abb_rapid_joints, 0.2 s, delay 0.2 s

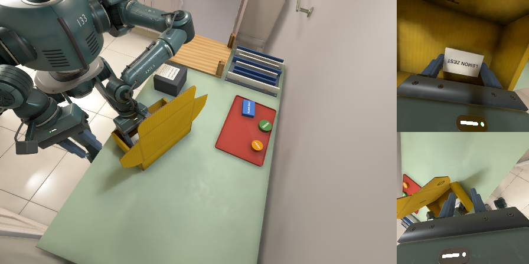R joints 95 47 -66 107 -93 95 -93, 487 -168 1060, 37 18 -91, -38 -86 -33, 36. L joints 102 14 -105 102 82 -75 91, 454 -2 881, 29 1 -96, 2 -100 0, 83. Torso joints 317. Base. Camera 804 -179 1554, -28 44 -85, 72 68 12
T_ROB_R: MoveAbsJ [94.9,46.5,-66.2,107.5,-92.7,94.8,-93.1], vmax, fine, tool0;
T_ROB_R: g_MoveTo 36.4;
T_ROB_L: MoveAbsJ [102.3,14.0,-105.3,102.1,81.7,-75.4,90.8], vmax, fine, tool0;
T_ROB_L: g_MoveTo 82.7;
Set_torso [316.6];
Set_base [0.0,0.0,0.0];

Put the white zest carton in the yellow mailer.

T_ROB_L: MoveAbsJ [102.2,14.0,-105.3,102.1,81.7,-75.4,90.7], vmax, fine, tool0;
T_ROB_L: g_MoveTo 97.7;
